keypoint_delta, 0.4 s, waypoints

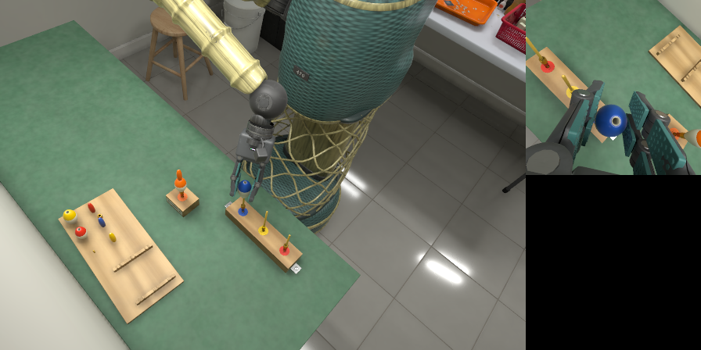R 51 762 470, -14 85 -51, -97 -2 25, 34. Base. Camera 1735, 11 82 56, 99 -13 0

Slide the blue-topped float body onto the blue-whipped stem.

R501545501495499501504500498 B500500500
